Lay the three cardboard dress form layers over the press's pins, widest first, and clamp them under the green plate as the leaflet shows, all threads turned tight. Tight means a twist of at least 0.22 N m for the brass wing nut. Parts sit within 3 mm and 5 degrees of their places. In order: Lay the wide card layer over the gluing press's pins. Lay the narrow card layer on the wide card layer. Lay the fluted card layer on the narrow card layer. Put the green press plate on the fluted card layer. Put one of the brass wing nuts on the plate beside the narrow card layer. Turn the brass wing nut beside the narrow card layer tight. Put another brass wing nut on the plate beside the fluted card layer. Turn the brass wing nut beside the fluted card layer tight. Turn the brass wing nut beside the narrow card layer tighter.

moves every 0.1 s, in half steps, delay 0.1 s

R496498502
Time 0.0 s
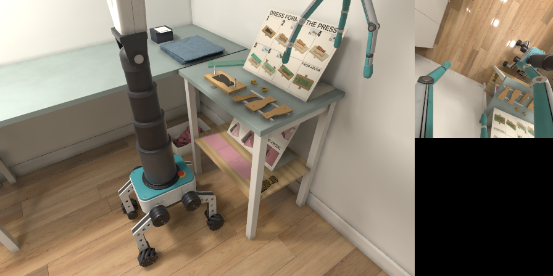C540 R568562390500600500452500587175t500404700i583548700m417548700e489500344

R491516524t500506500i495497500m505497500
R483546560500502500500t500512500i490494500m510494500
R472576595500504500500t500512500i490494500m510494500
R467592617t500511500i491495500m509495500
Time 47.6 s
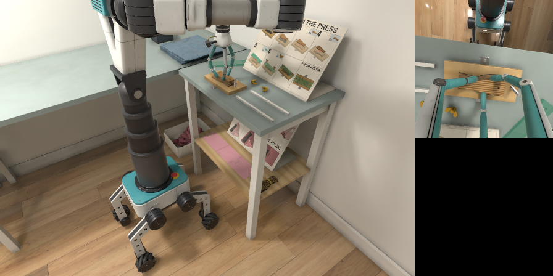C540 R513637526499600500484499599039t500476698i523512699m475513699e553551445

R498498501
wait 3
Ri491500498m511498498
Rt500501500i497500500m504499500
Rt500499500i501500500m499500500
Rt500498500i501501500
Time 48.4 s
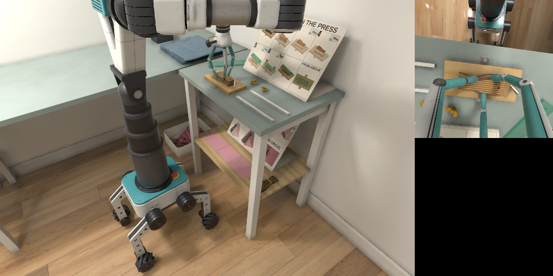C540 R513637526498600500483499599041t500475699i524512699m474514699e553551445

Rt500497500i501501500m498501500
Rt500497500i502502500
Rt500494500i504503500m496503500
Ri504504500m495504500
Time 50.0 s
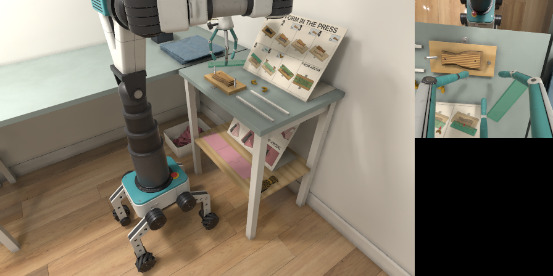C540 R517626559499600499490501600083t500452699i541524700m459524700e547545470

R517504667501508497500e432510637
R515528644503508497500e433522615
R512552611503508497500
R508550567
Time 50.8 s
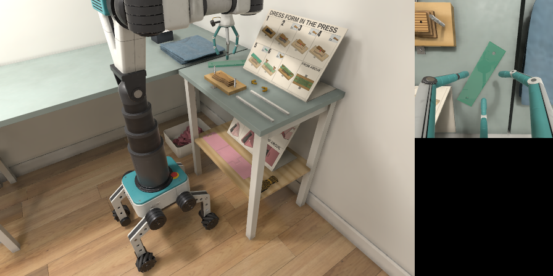C540 R520634585500600500495500600083t500452699i541524700m459524700e534550494

hold
R502524499
R505548498
R505556498
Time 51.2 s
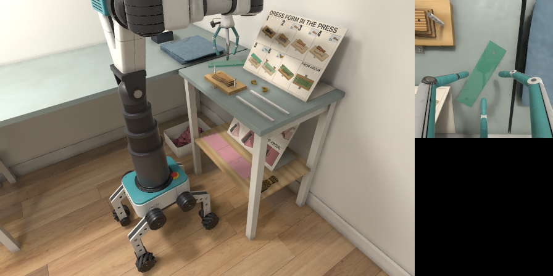C540 R521639585500600500495500600083t500452699i541524700m459524700e533552494

R502546499
R500530500
R497518499
R496510500
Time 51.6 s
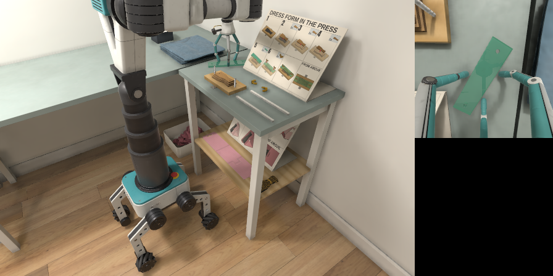C540 R521644585500600500495500600083t500452699i541524700m459524700e533556494

Rt500503500i498499500m503499500
Rt500508500i493496500m507496500
Rt500512500i490494500m511494500
Rt500502500i496498500m504498500
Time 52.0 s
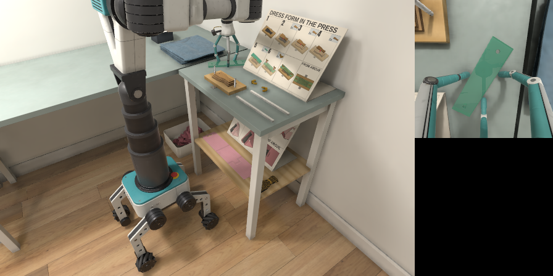C540 R521644585500600500495500600073t500457700i537522700m463521700e533556494

Rt500505499i493496499m507496499
Rt500511498i487491497m512492497
R500492500t500514497i485490496m515490496
R498452501t500518497i485488497m515488497e504472500
R492410497500504500500t500519497i489488498m511488498e511448495
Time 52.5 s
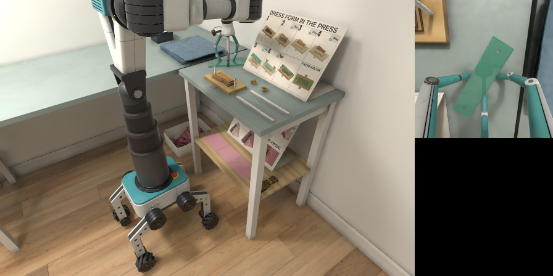C540 R521643585500600500495500600062t500458699i529520698m471520698e533555494

R461394480500518500500t500517498i492488499m508487498e518442486
R422408458500536500500i493487498m507486498e522452475
R392438434500550500500e525470467
R381464415498558501500i494486497e525482463
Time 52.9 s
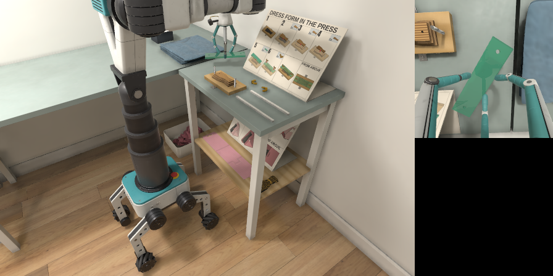C540 R514629581500600501508499600061t500458699i528519699m471519699e537547490

R389484392498560501500t500518497m506486497e531492451
R410492376499562503500e536498438
R455498358499562503500i495487498m505486498e549500408
R501498353499562503500
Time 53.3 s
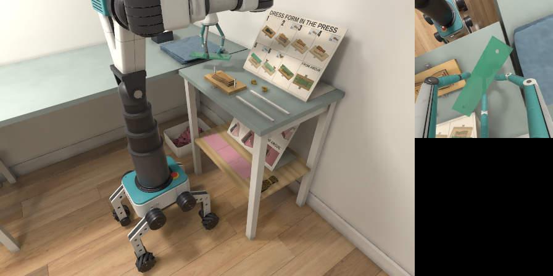C540 R497626562501600501541499591061t500457699i528518699m471518699e543545480

R546500357498562501500i487491497m513491497
R580500369498562501500
R600506386498560501500
R604510404498556501500i490487497m509490497
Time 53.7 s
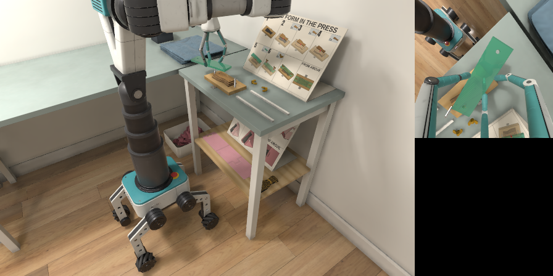C540 R508626537500600501574499567058t500458699i525520698m475519698e552546456

R577510436498540501500i493487497m507488497e513502407
hold
R511500491
R500498500497502499500
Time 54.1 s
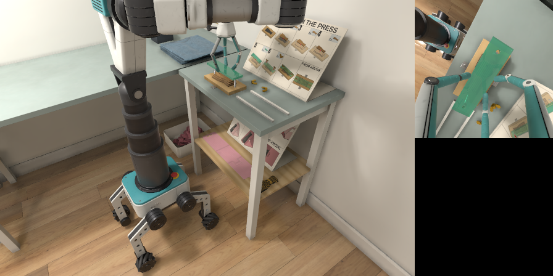C540 R517628528500600501585500553058t500458699i525519698m475519698e554546444

Ri493486497m506488497
hold
R496498500
R496498500500498500500i494487497m505487498
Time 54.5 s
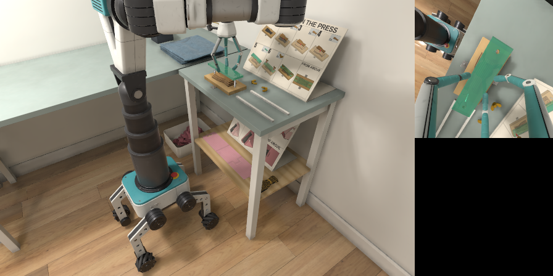C540 R517628528500600500585500553058t500458699i526519698m475519698e554546445

R496502500
R496504500
R496508500
R496510502
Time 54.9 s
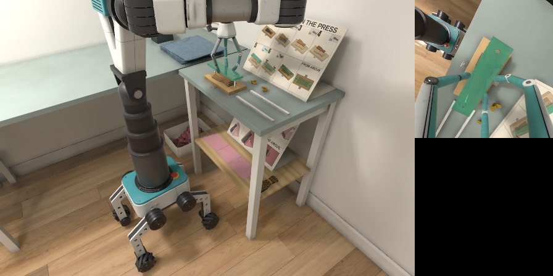C540 R517629528500600500584500554058t500457699i525519698m475519698e554547445

R496508502i495486497m504487498
R498504501
hold
hold
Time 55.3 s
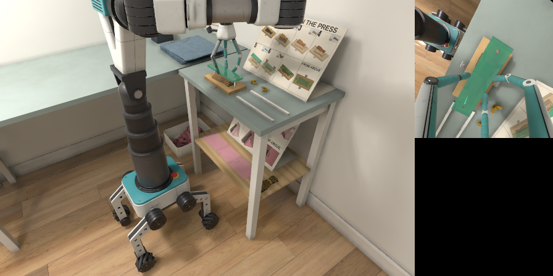C540 R517630528500600500584500554058t500457699i525519698m474518698e554548445

hold
R497508499i496486498m503487498
R497520499
R497526499499498503500
R496522502
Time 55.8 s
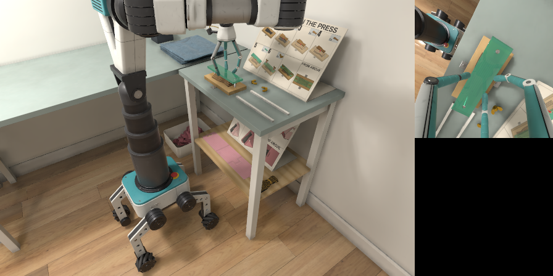C540 R517633528499600500584501554058t500457699i526518698m474518698e553549445

R496514502500500500500
Ri497485498m502487498
hold
hold
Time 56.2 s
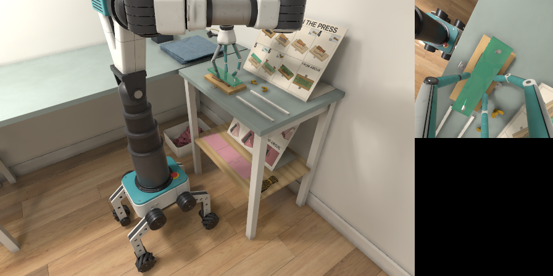C540 R517635528499600500584501554058t500457699i526519698m474518698e553551445

Rt500514498i496492499m503493499
Rt500505500i499496500m500497500
Rt500499500i501500500m499500500
Ri501500500m499500500
Rt500498500i502500500m498500500
Rt500498500i503500500m497500500
Rt500494500i508503500m492503500
Rt500492500i516506500m483506500
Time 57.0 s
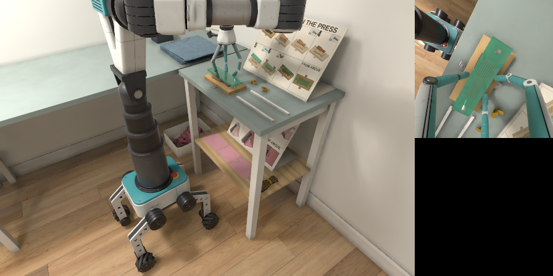C540 R517635528499600500584501554067t500452699i529521699m471520698e553551445

Rt500496500i515505501m484506501
Rt500501500i508502501m492503501
R498496501t500503500m499500501
R498476501t500503500
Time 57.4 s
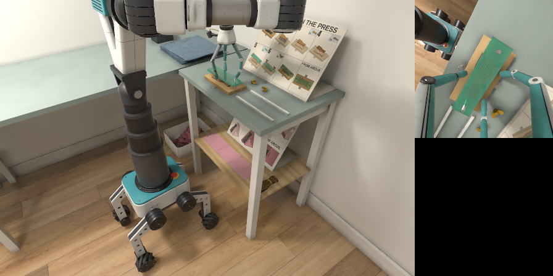C540 R517635528499600500584501554087t500450699i543525700m457525700e553551445

R501454497500492500500t500502500i498499500m502498500
R519446487501456502500t500507500i493496500m506496500
R539454474502414504500t500512500i490494500m510494500e504468450
R560470463502382505500t500512500i490494500m510494500e503474433
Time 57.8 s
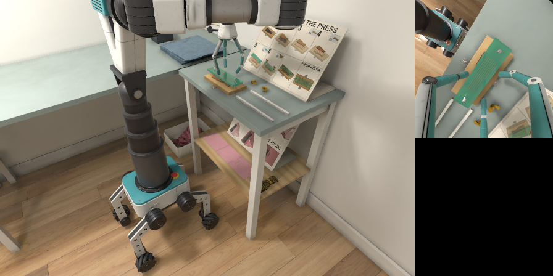C540 R520628527499600500571501571073t500457700i537522700m463521700e554546441

R570482456502366505500t500512500i490494500m510494500e502484425
R575492452504360505500t500504499i494496499m506497499e498492426
R576496454506358504500t500501500i499499500m501499500e497496429
R576498454507358506500t500502500i498499500m502499500e495498434
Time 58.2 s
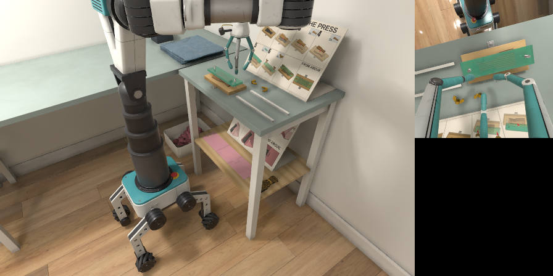C540 R532626519495600500500500600053t500466699i528516699m472516699e554544429

R576498454509358505500t500500501i500500501m500500501e493500435
R576502454511358504500t500502500i497498500m503498500e492504442
R573510452511358504500i499500500m501500500e492508447
R565526458512358503500e492516458
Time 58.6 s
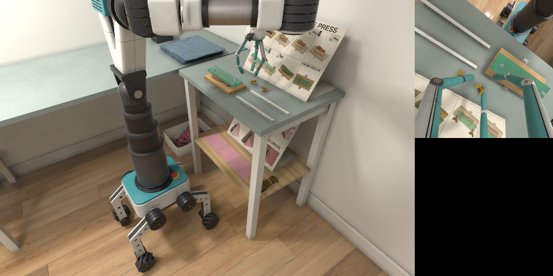C540 R547627510491600500420492560050t500468699i527515700m473516700e553544419

R555544465512362503500e494522472
R536544478510390502500i501500500
R519528487506434499500
R505510496504470498500
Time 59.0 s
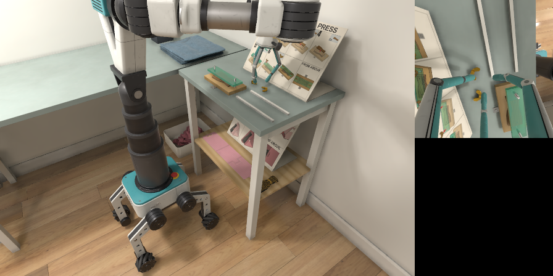C540 R553634506489599500401489508050t500468699i527516700m473516700e552547416

hold
hold
hold
R496510502
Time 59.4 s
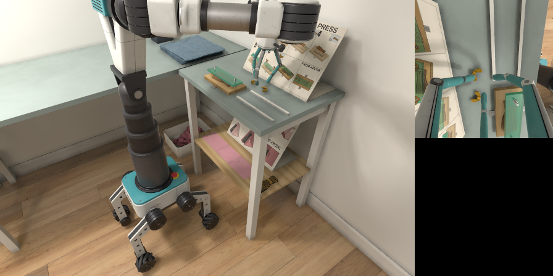C540 R553634506489599500401489504050t500468699i527516700m473516700e552548416

R496522502500502500500
R496526500
R496524500
R497518499
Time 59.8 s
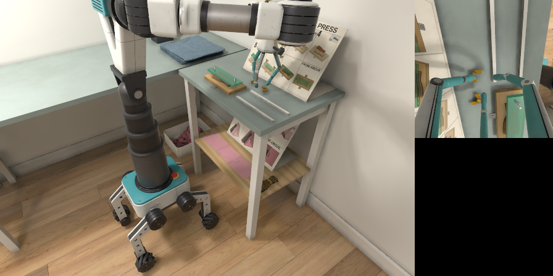C540 R553638506489599500401489504050t500468699i527516700m473516700e552550416

R500514500
R507510501
R515506500
R517508499
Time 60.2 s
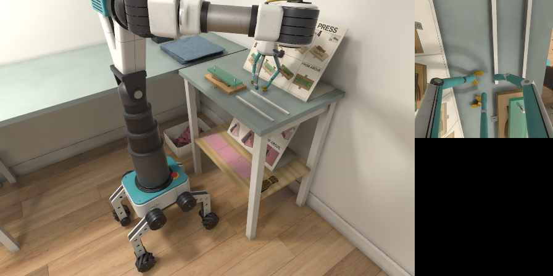C540 R554640506490599501401490504049t500471699i527516700m473516700e552550416

R517510499
R513514499t500499501
R511514500499500498500t500499501i497499500m503498500
R513506499499500487500t500502500i496498499m504497499
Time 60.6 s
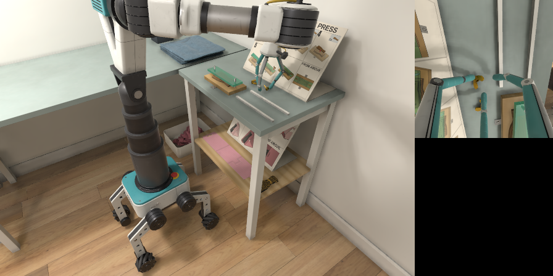C540 R557642506490599500401490504050t500468700i527515700m473516700e552552417

R515496500499500478500t500508498i490494497m510494497
R509492500500500480500t500511498i488493497m512493497
Rt500511497i488493497m512493497
R500496500t500498501i506503502m494503502
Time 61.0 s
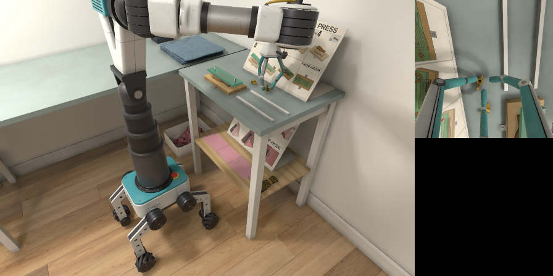C540 R560642506499600500400499504023t500478698i514508697m486508697e552551416

R498498501499500498500t500494502m490506503
hold
Ri503502501
R503496501500490500500
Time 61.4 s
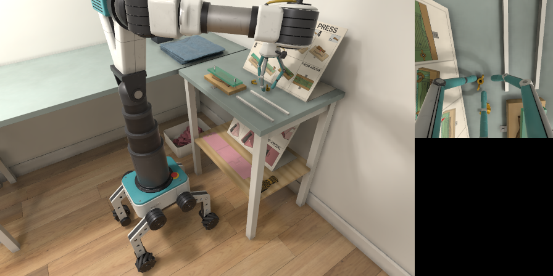C540 R560642506500600500400500504042t500473700i524513699m476514700e552551416

R510496502500470500500
R512498503500462500500t500505500i496498500m504497500e502492504
R508502503
R503508501t500505500i496498500m505497500
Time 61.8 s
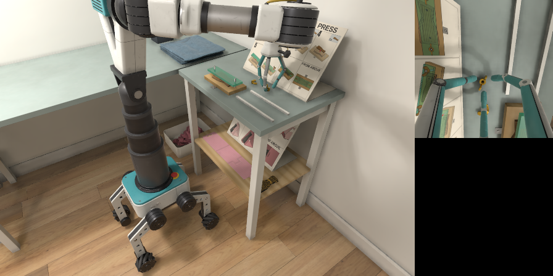C540 R562642506500600500401500488035t500477700i521512699m479512700e552550417

R500512500t500504500i496498500m504498500
R498512501t500505499i495497499m505497499
R498508501t500502500i499499500m502499500
Rt500505500i495497500m504498500
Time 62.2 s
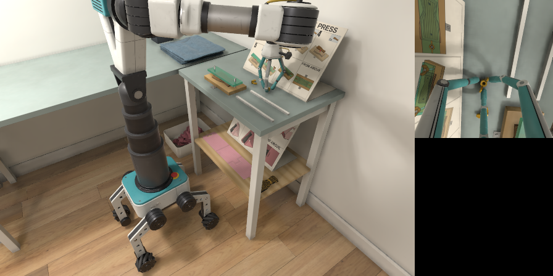C540 R562644506500600500401500487024t500482699i516509699m484509699e552551418

Rm503498500
Rt500505500m504498500
Rt500505500i496498500m504498500
Ri496498500m504498500
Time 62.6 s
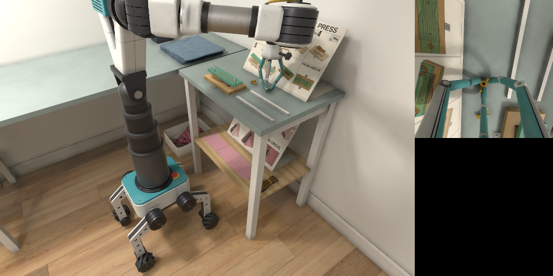C540 R563644506500600500401500487015t500486700i512508700m488507700e552551417

Rt500502499i498499499m502499499
Rt500506497i494495497m506495497
Rt500510496i489492495m511493495
R496490502t500511496i488492495m512492495
R496474502i488492495
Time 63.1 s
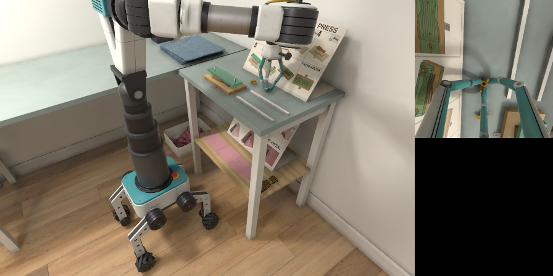C540 R562644506500600500401500487012t500487699i511507699m490507699e552551417

R494454501500514500500
R489440500500540500500i488491495
R473430503499574498500
R445424505500604500500e499476492
